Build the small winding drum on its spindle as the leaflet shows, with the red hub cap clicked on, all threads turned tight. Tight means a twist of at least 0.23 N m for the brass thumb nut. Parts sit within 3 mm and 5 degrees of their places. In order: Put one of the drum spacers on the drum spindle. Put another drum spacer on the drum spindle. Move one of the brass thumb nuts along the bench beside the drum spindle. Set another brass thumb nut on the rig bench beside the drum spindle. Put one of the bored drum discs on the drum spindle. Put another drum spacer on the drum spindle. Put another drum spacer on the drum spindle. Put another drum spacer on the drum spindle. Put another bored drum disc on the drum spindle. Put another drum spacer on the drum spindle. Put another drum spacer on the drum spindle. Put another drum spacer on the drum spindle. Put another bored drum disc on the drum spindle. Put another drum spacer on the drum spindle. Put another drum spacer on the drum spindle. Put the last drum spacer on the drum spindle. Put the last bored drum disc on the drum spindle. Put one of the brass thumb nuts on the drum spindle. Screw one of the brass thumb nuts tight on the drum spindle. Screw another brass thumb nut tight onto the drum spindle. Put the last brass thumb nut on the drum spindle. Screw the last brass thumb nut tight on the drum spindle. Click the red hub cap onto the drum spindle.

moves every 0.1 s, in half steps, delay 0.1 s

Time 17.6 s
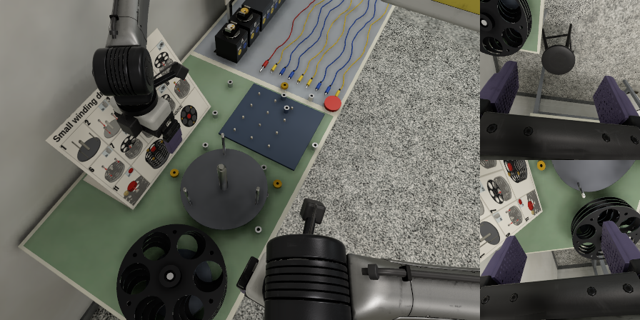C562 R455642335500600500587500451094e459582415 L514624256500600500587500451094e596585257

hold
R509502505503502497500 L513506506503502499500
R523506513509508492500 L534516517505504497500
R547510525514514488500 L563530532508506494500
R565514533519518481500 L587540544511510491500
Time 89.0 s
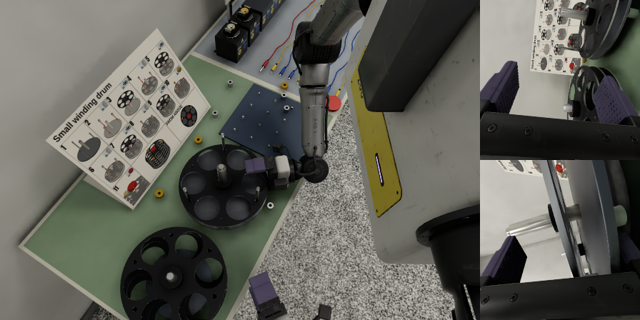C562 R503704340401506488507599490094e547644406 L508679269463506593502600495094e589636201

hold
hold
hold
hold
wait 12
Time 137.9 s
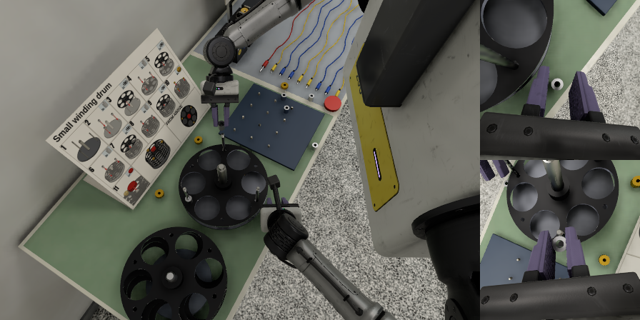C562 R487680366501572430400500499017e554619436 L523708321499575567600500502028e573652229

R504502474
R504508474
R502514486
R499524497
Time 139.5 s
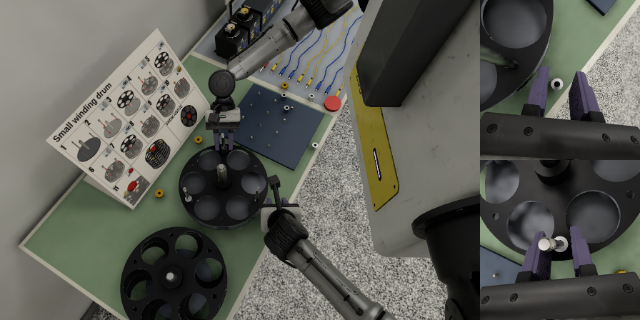C562 R487703362501572430400500498027e553632424 L523708321499575567600500501028e573652229

R500482515 L501520498
R498466535500500500507 L501538496
R489466568500504500500 L503548499502500501500
R482482591501508498500 L501544504
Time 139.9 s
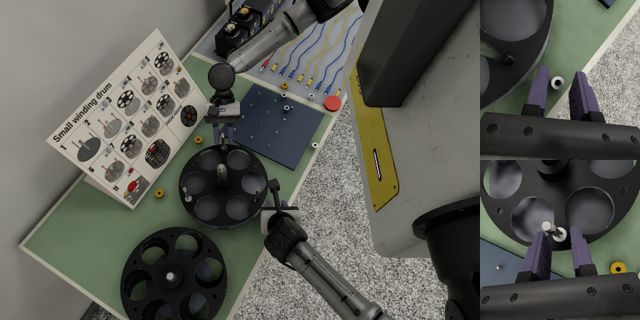C562 R487699366501572430400500499027e553629427 L524713321499575567600500502028e572652229

R476510604503514499500 L500532508
R471534608502516501500 L498516512499500502472
R470546602502516501500 L500504508
R471544592503514499500 L501502503
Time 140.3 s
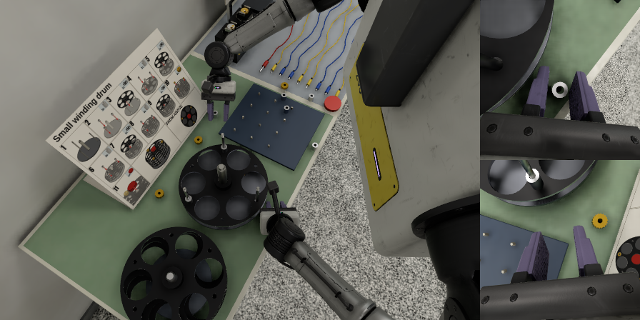C562 R482702388494573431400500508034e553625431 L523719323498574567600501502028e570653232

R478534571504512499500
R485522550504508499500
R492512525502504501500
hold
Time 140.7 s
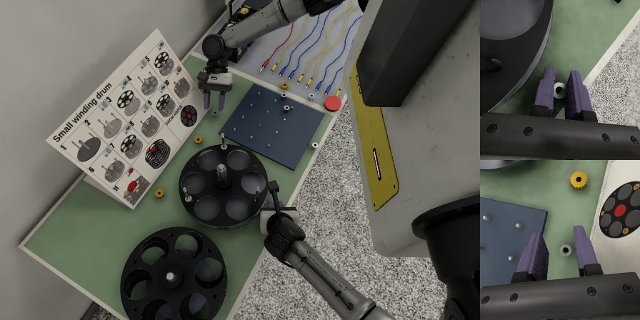C562 R478708401490574433401500515034e550627429 L524719323498574567600501502016e571653232

hold
hold
hold
L500488492
L500470485
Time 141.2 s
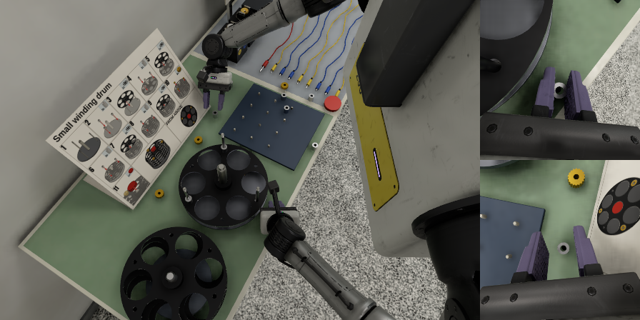C562 R478708401489574433401500516034e550627429 L524719323498574567600501502016e571653232

L498436487500504500500e508496473
L495406496500508500500e499496475
L489384503500516500500
L482376503501522498500
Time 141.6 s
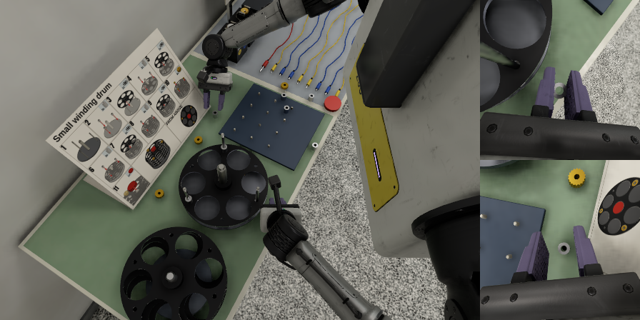C562 R478708401490574433401500516034e550627429 L523704321501574567600501498016e572652228

L463382503501528498500
L446400504500528500500
L441436507500522500500
L450468507500514500500
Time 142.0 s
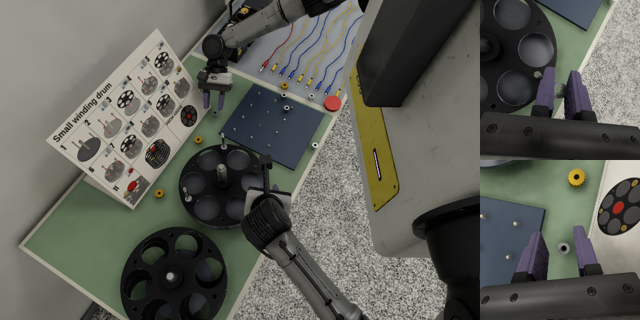C562 R478708401490574433401500516034e550627429 L517684321511574566598500482016e562654227

L472492504501508498500
hold
L498500499500500500500
hold
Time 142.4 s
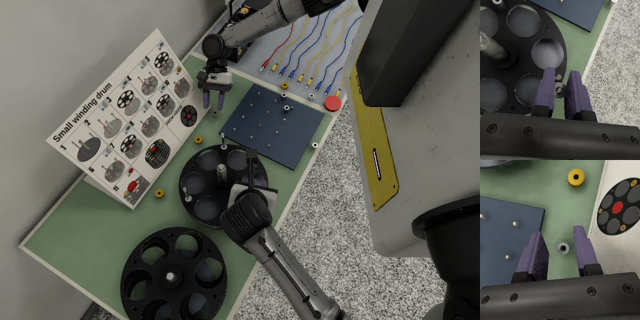C562 R478708401489574433401500516034e550627429 L510680322517574565597500476016e553655229

hold
R500500500 L503502516
L506504527
L507508525
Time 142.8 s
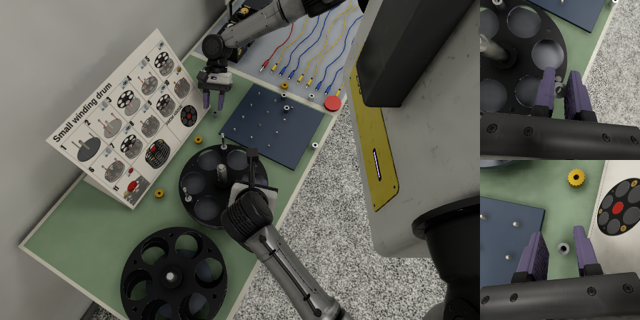C562 R478708401489574433401500516034e550627429 L510680324516574565597500476016e553655229

L503514511e497502503
L502524501
L501536498
L501558503
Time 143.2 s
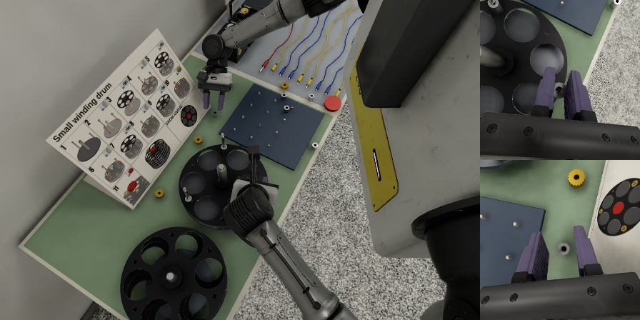C562 R478708401490574433401500516034e550627429 L511683326516574565597500476016e553655231

L500576500
L500576500
L500564500
L500546500
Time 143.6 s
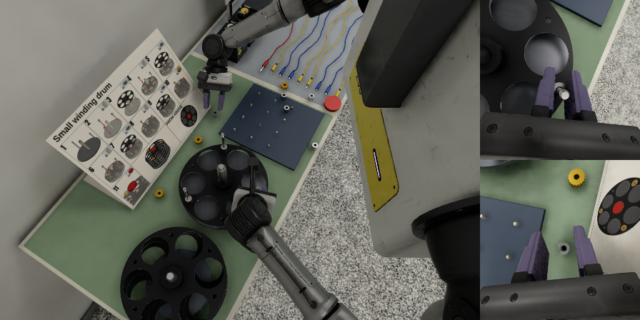C562 R478708401490574433401500516034e550627429 L511698326516574565597500476016e554655232

L500532500500500500511
L500516500
hold
hold
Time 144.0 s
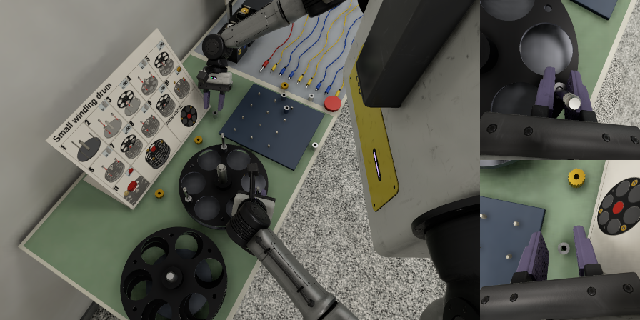C562 R478708401490574433401500516034e550627429 L511704326516574565597500476016e554656233

hold
hold
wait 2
L495480484
L488460465500500500537
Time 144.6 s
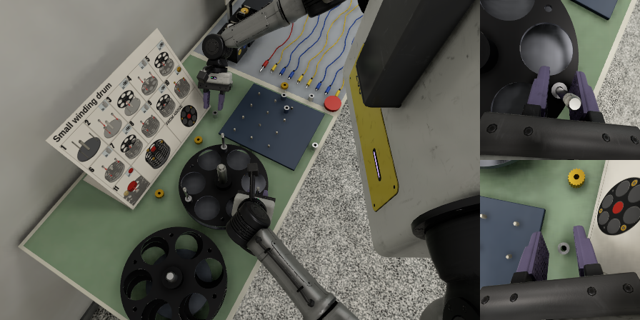C562 R478708401490574433401500516034e550627429 L511704326516574565597500476027e554656233

L467446439500496500500e486490445
L444446424502492501500
L419456416502488501500
L407468415503486499500
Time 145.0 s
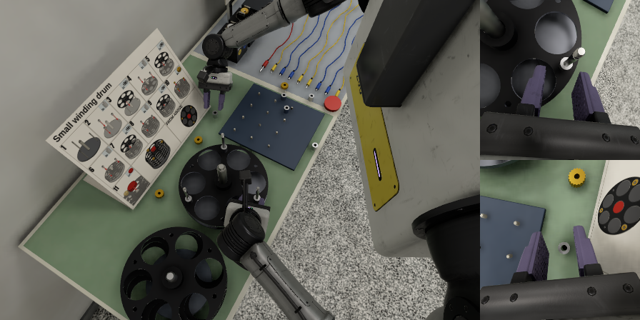C562 R478708401490574433401500516034e550627429 L505694315514574566598500478040e551654223

L401476413503486499500
L400478412504486501500
L400482412504484501500
L401486415504484499500
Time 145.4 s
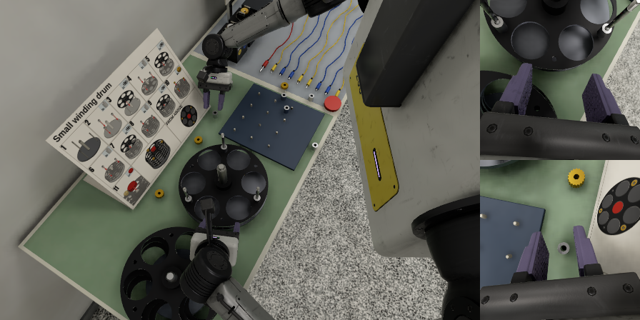C562 R478708401489574433401500516034e550627429 L485688298508573568599500488064e544651213

L407494416503484499500
L411500422502486501500
L431504439502490501500
L452504458502492501500
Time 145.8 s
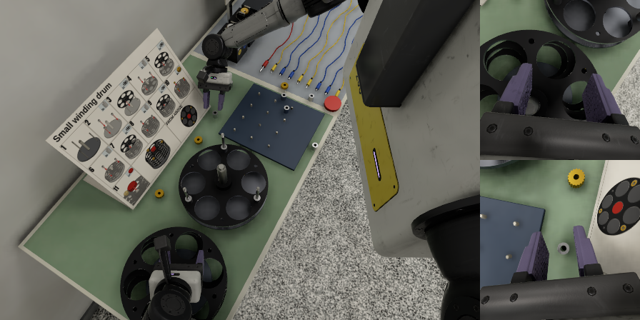C562 R478708401489574433401500516034e550627429 L466686281501571570600500499064e536647207

L479504481
L494502494
hold
hold
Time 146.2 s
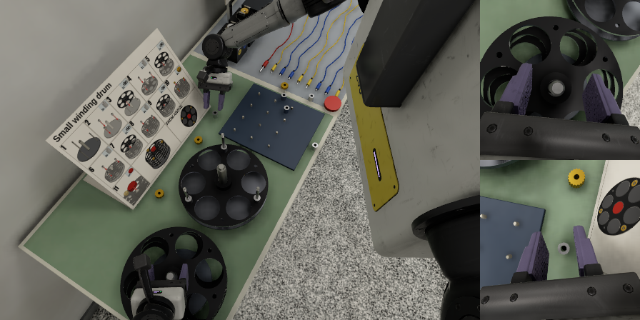C562 R478708401490574433401500516034e550627429 L459687275498570571600500502064e533646206

L498524499498486499500
L498546499498476499500
L502556501498480499500
L502548501500490500500
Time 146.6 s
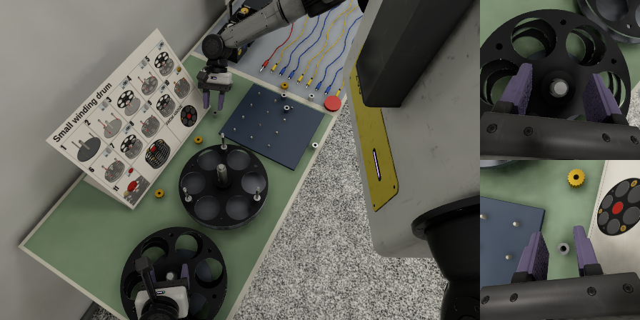C562 R478708401490574433401500516034e550627429 L459693275491571570599500513064e536647208

L498528499
L500512500
hold
L502500501500500500460
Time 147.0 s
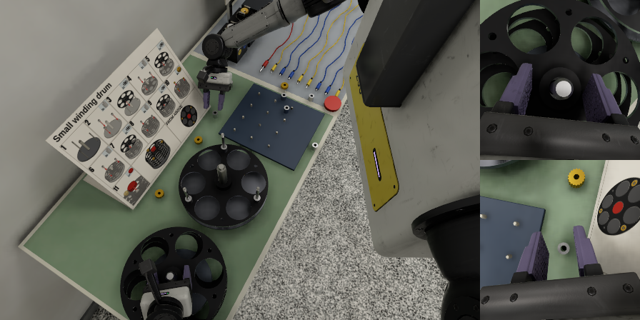C562 R478708401490574433401500516034e550627429 L459698275489571570599500515064e537649210

L500498500500500500460
L500500500500500500460
L500500500500500500460
L500500500500500500460
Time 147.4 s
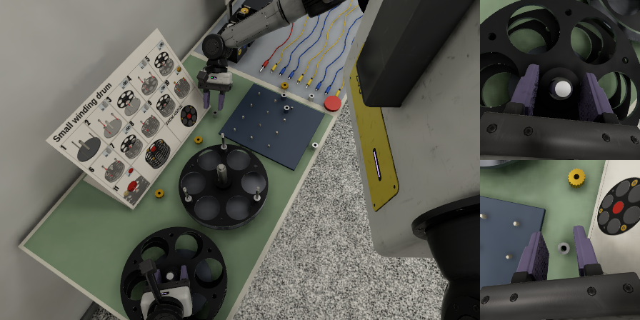C562 R478708401490574433401500516034e550627429 L459698275489571570599500515048e537649210

L500500500500500500490
L500500500500500500490
L500500500500500500490
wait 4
L500472500
L500442500
L498414499
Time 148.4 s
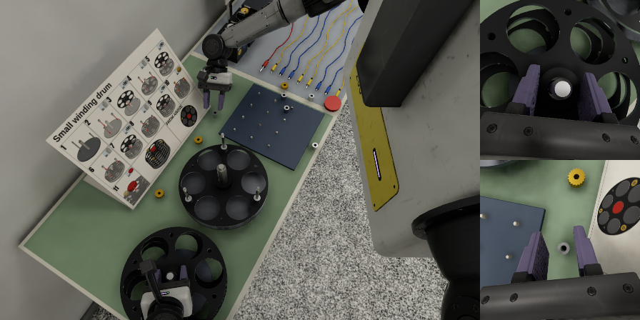C562 R478708401490574433401500516034e550627429 L459698275489571570599500515048e537649210

L500402506
L515410538500502500500
L531430575500506500500
L548462609502508501500e496518545
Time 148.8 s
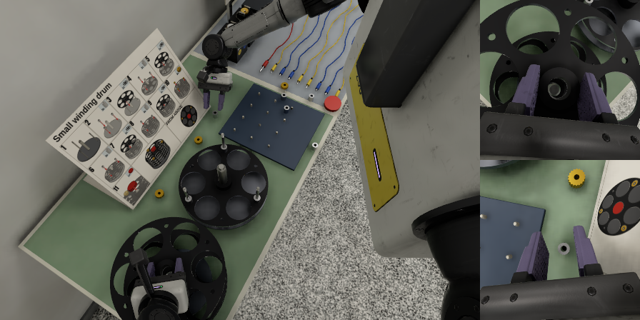C562 R478708401490574433401500516034e550627429 L460679277489572569599500515048e537647206

L554484624502508501500
L554496628502508501500
L554496628500510500500
L555498626500508500500
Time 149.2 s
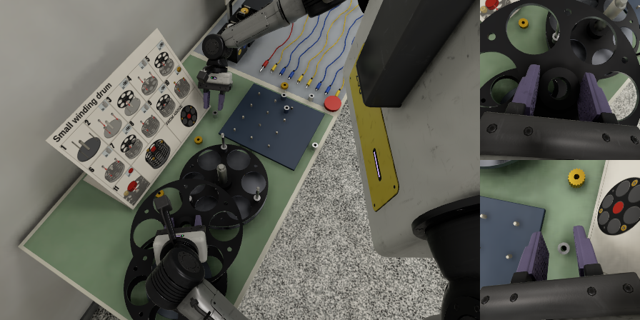C562 R478708401490574433401500516034e550627429 L471674301493571570600501509048e537651218

L556498624501508498500
L555498620501508498500
L548496609500508500500e502506576
L534502580e502504553
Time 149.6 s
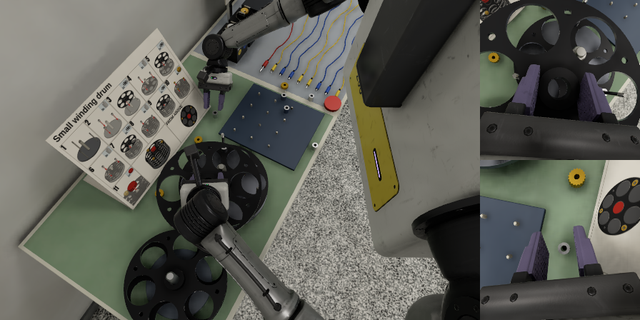C562 R478708401490574433401500516034e550627429 L482674327498571570600500503048e539655236

L521508548502504501500
L511510520
hold
hold
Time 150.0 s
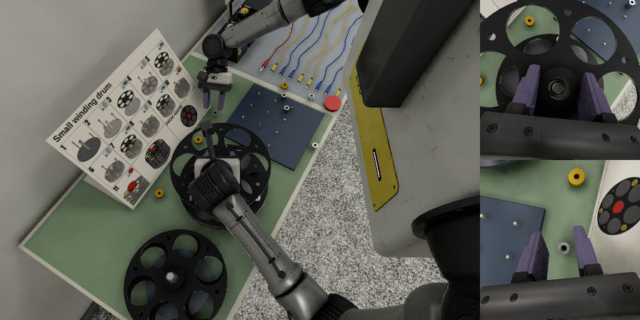C562 R478708401490574433401500516034e550627429 L487675339500571570600500501048e539656244

hold
hold
L501506498
L501516496
L501522496
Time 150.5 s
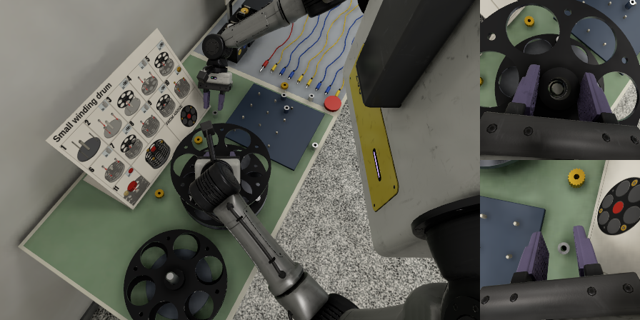C562 R478708401490574433401500516034e550627429 L487676339499571570600500501048e539656244

L501520498
L498522499
L498528499
L500544500
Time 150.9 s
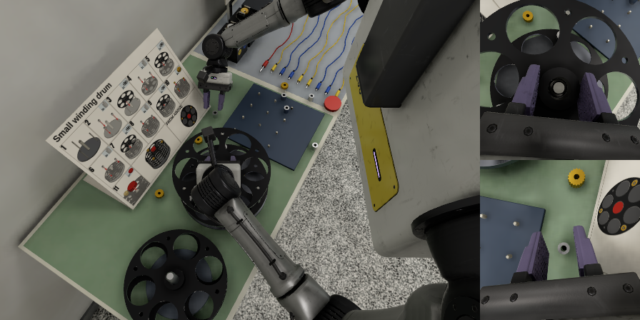C562 R478708401490574433401500516034e550627429 L487681338500571570600500500048e540656244

L501558498
L501560498
L499552497
L500538500e496498499
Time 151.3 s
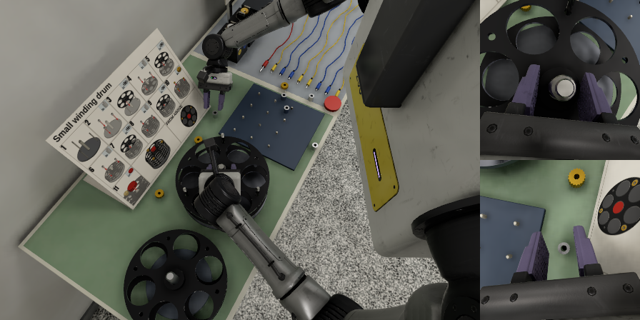C562 R478708401490574433401500516034e550627429 L487693338500571570600500501048e541656244

L500528500500500500514
L498514499
hold
hold
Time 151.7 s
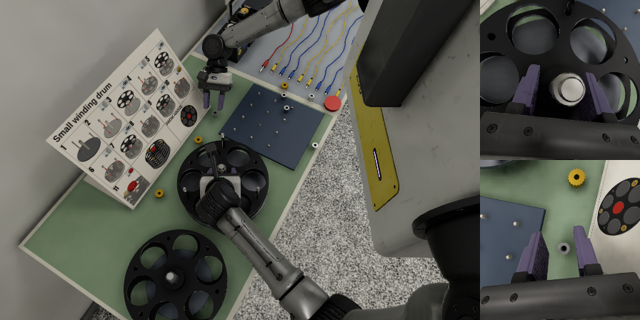C562 R478708401490574433401500516034e550627429 L487697338500571571600500500050e541656244

hold
hold
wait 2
R500522500 L501480484
R500544500501502498500 L501460465500498500503
